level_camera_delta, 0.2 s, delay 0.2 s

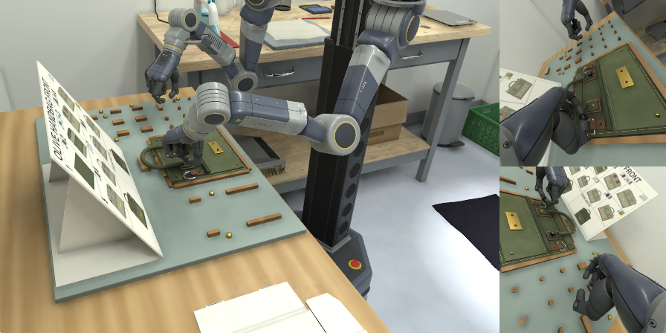R -218 568 1195, 0 100 0, -51 0 -86, 11, tips 17 28 106, 18 66 108, 6 43 74, -10 40 66, -22 39 59. L -126 596 907, 0 100 0, 69 0 -72, 4, tips 17 -33 106, 19 -60 108, 7 -45 63, -10 -43 56, -22 -42 51. Base. Camera 640, 2 55 84, 100 -4 0

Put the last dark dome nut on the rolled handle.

R500500500500500500501t500500501i500500500m500500500r500500499l500500500 L498506534500538500496t500494497i501509495m500500500r500501500l501500500 B500500500
